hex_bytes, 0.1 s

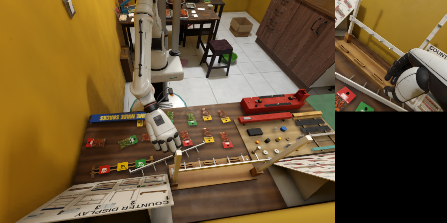R 31 637 287, 25 94 -24, 38 -33 -86, 14, tips 21 49 177, 34 84 178, 9 84 178, -14 57 93, -30 55 85. Base. Camera 743, 1 79 61, 100 -1 0

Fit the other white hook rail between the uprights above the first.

7A17D189987F78F802E67800800800800800800800800800800800800800800800800800800
